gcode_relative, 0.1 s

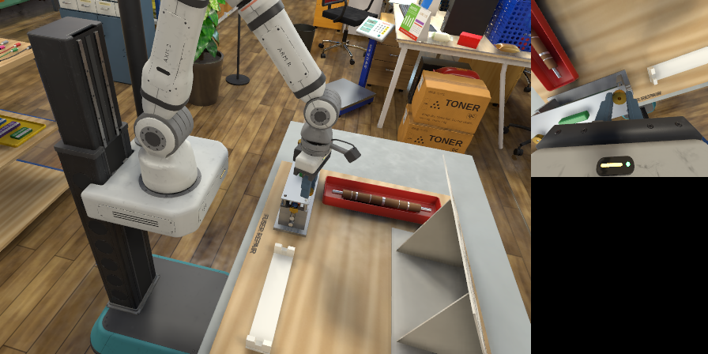R 432 -10 159, 1 0 -100, -28 -96 -1, 23. Base. Camera 439 -695 733, -13 77 -63, 97 23 7

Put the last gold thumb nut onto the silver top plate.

G91 G1 X0.0 Y0.2 Z-2.1 A0.0 B0.0 C0.0 S15.1
